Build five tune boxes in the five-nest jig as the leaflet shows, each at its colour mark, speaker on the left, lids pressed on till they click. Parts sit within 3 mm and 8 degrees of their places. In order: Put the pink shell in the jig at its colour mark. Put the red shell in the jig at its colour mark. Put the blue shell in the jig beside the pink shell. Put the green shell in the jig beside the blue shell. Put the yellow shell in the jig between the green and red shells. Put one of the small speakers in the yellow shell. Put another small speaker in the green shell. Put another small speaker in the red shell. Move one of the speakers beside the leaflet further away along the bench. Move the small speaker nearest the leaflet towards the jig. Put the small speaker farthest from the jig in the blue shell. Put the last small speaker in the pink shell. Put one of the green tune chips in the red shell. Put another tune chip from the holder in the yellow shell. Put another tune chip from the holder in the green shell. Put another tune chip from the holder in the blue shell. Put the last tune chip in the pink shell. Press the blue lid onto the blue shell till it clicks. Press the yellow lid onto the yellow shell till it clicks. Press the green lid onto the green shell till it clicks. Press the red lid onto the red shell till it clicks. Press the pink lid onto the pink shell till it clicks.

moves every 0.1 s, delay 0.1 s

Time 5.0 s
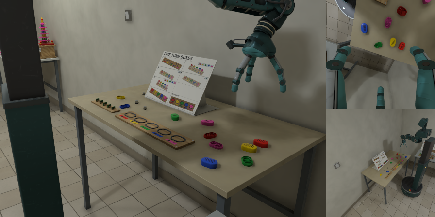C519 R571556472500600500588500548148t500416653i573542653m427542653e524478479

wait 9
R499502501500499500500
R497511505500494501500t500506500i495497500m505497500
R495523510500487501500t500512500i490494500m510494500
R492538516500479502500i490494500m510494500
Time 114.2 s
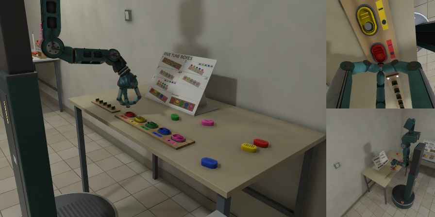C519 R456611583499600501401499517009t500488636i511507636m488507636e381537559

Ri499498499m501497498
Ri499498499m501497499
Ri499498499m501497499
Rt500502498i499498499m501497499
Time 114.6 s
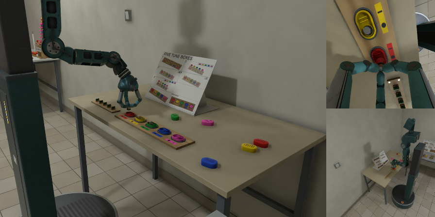C519 R456612581500600500402500518010t500488636i511507636m488507635e381537559

Ri499498499m501497499
Ri499498499m501497499
Ri499498499m501497499
R500502500t500502499i499498499m501497499
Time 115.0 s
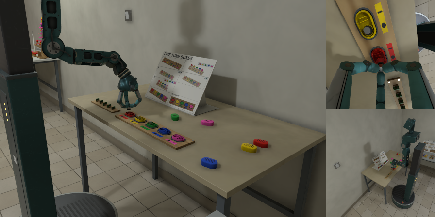C519 R456612581500600500402500518010t500488635i511507636m488507636e381537559

R501504500500500499500i499498499m501497499
R501506499i499498499m501497498
R500507499500500499500i499498499m501497498
R500507500i499498499m501497498
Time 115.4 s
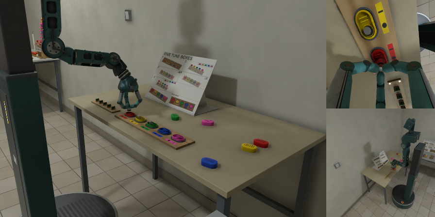C519 R457614581501600500402501518009t500488635i511507636m488507636e381537559

R500507500i499498499m501497499
R500506500i499498499m501497499
R500506500i499498499m501497499
R500505500i499498499m501497499
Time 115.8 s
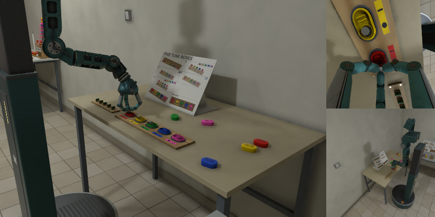C519 R457617581501600500402501518010t500488635i511507636m488507636e382537559

R500504500i499498500m502497499
Ri499498500m502497499
Ri499497499m501497499
R499502500i499497499m501497499
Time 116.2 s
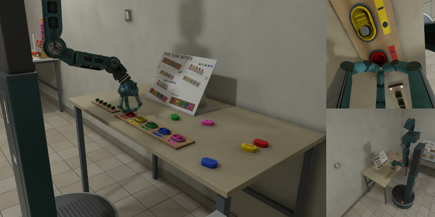C519 R457618581501600500402501518009t500488636i512507636m488507636e383537560

Ri499497499m501497499
Ri499498499m501497499
R499501500t500501499i499499499m501499499
Rt500499500i500500501m500500501
R500500500i501501500m499501500
Rt500498500i502501500m498501500
Rt500497500i503502500m497502500
Rt500495500i504502500m496502500
Rt500495501
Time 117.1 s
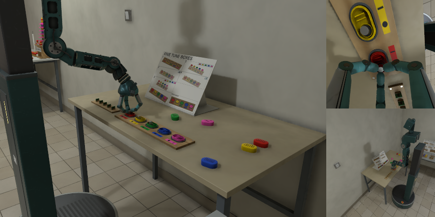C519 R457618581501600500402501518014t500485635i514508636m486508636e383537559

hold
hold
R500498500i501501500
R500495500
R499490499
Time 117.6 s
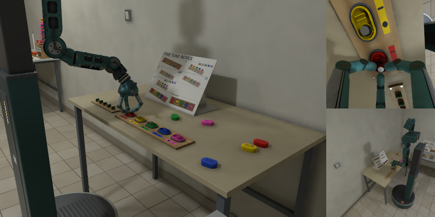C519 R457618581501600500402501518021t500481636i516509636m483510636e383537559

R499485500
R500483500
R500482500
R500487500
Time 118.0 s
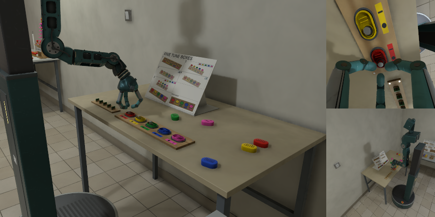C519 R457612581501600500402501518022t500481636i517510636m483510636e381536559

R500494500
hold
hold
Rt500499502i498499501m502499501
Rt500506505i495497501m505497501
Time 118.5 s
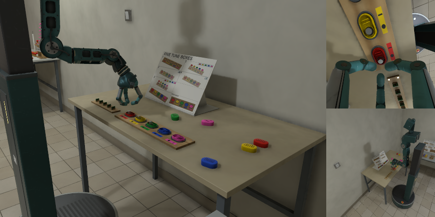C519 R457609581501600500402501518022t500481636i517510636m483510636e380536558

Ri495497502m505497502
Rt500505503i495497501m505497501
Rt500501503i495497502m504498502
Ri497498502m502499502
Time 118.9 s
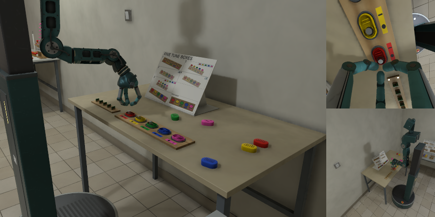C519 R457609581501600500402501518010t500486642i512507638m489507638e380536558

Ri499500503m501500503
Rt500499501i502501503m499501503
Rt500499501i503501504m498501504
Ri503502504m498501504
Ri503501504m498501504
Ri503502504m497502504
Rm497502504
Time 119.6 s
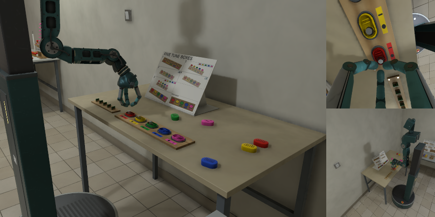C519 R457609581501600500402501518014t500484645i514508645m487508645e380536558

R500498501t500500501i503502503m496502503
R497490506499498500500t500498503i503502504m496502504
R494480512499494500500t500497504i503502503m496502503
R490469520499490500500t500496504i503502503m497502503
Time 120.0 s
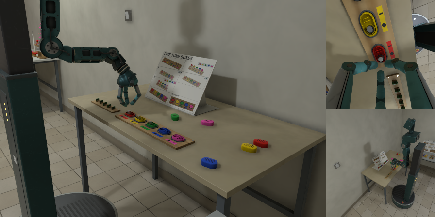C519 R456606583501600499401502516021t500483647i517510650m482510650e380536558

R487461527499487501500t500495504m498501502
R484458530499486501500t500495504i502501502
R483458531499485501500
R482458531499485500500
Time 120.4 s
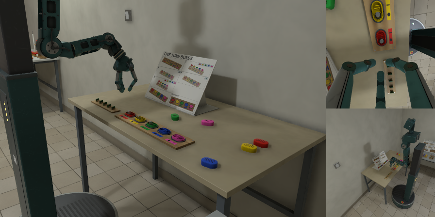C519 R450589594502600498400502497029t500477652i520512652m480512652e379536555

R483457530500485500500
R484460527500486501500
R485465524500487501500
R488474518500490500500
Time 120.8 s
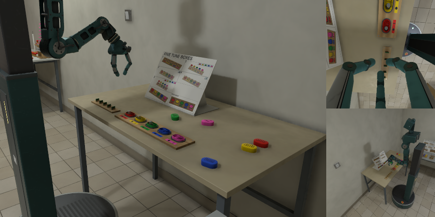C519 R443572606503600497403502476030t500476653i520512653m480512653e383537555

R492482512500494500500
R496490506
hold
hold
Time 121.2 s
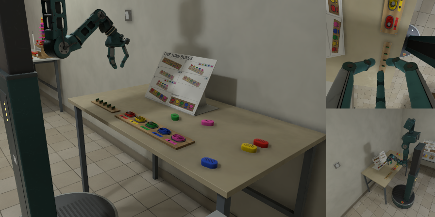C519 R440565611504600497405503468030t500476653i520512653m480512653e387537558

hold
R500500500500499500500 B499500502
B498500508
B495500516
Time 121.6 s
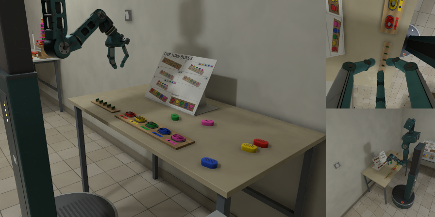C519 R440565611503600497405502467030t500476653i520512653m480512653e387537558

B492500525
B489500534
B487499542
R499500500 B484499550
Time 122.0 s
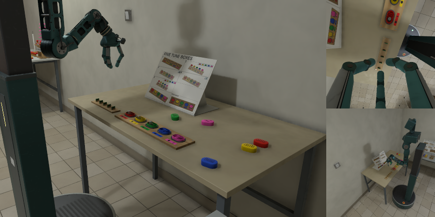C519 R432565613504600498408502460030t500476653i520512653m480512653e384537557

B482499556
B480499561
B478499567
B476498573
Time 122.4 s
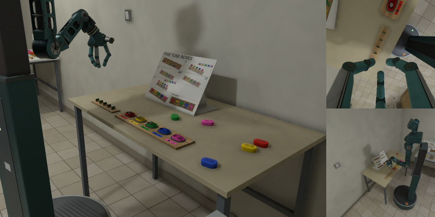C519 R414565617504600498417502445030t500476653i520512653m480512653e377537553

B475498577
R499500499 B475498579
B474498581
R500500500 B473498583
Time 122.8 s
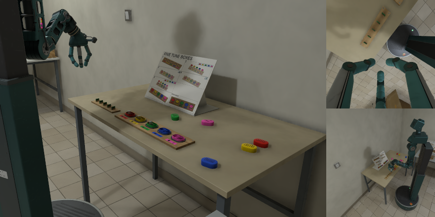C519 R390565617504600499432503427030t500476653i520512653m480512653e369537547

B473498583
B473498583
B474498582
B474498580
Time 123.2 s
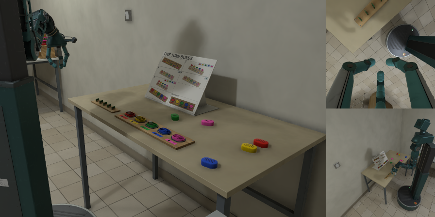C519 R365565610504600500452503412030t500476653i520512653m480512653e362537537

B475498576
B477498572
B479498567
B480498562
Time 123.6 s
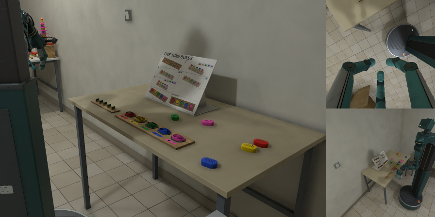C519 R344565599504600502473503404030t500476653i520512653m480512653e357537527

R501500501 B482498555
B484499547
B487499540
B489499534
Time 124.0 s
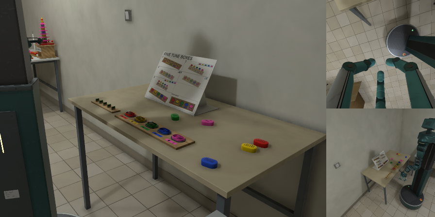C519 R332565589504600502488503401030t500476653i520512653m480512653e356537519

B492499526
B495499517
R501500501 B498499509
B502499504
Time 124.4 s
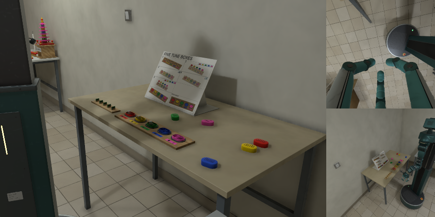C519 R327565584504600502495503400030t500476653i520512653m480512653e356537515

B510499505
B519499510
B528500517
B537500524
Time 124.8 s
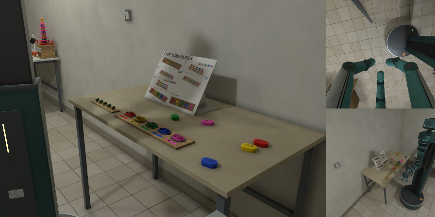C519 R325565588504600503496503400030t500476653i520512653m480512653e354537519

B545501526
R498501502 B552501529
B557502532
B562502534
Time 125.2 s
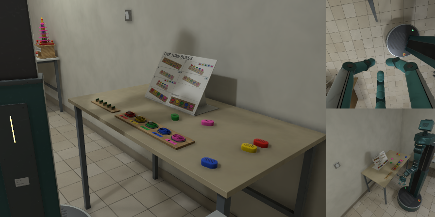C519 R313565605503600503502503400030t500476653i520512653m480512653e348537536

B566503535
B570503536
B571503535
B572503534
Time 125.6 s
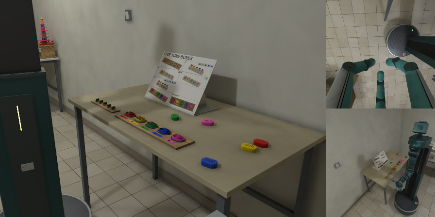C519 R293565627503600503512503401030t500476653i520512653m480512653e335537561

B571503534
B568503532
B564503529
B560503526
